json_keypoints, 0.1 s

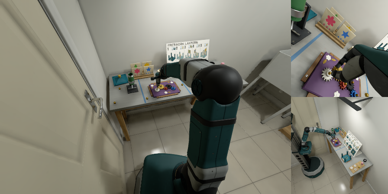R 628 168 80, 0 0 -100, 97 26 0, 4, tips 18 33 124, 16 59 125, 7 45 63. Base. Head 8 49. Camera 18 183 622, 65 9 -76, 13 -99 0
{"arm": {"points": [628.9, 168.0, 200.4, 617.0, 164.9, 80.5, 639.7, 171.0, 80.3], "thumb": [17.5, 33.4, 123.8], "index": [16.4, 59.2, 125.2], "middle": [6.6, 44.7, 62.6]}, "base": [0.0, 0.0, 0.000], "head": [0.133, 0.855]}

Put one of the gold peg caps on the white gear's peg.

{"arm": {"points": [629.3, 165.8, 196.9, 619.4, 163.4, 76.9, 638.7, 168.5, 76.8], "thumb": [16.6, 43.4, 120.8], "index": [17.7, 49.2, 122.0], "middle": [6.6, 44.8, 62.5]}}
